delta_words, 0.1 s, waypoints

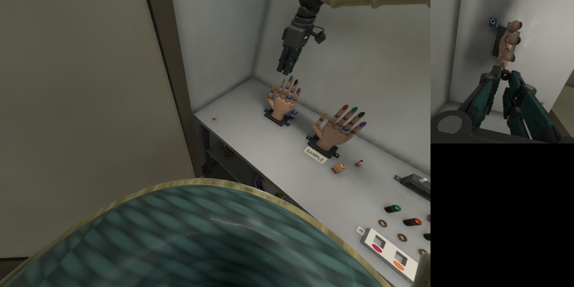R 288 354 616, 0 100 -1, -74 -1 -67, 15. Camera 1367, 0 83 56, 100 0 0

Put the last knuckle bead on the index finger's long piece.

R down 13 tipaway 0 close 15
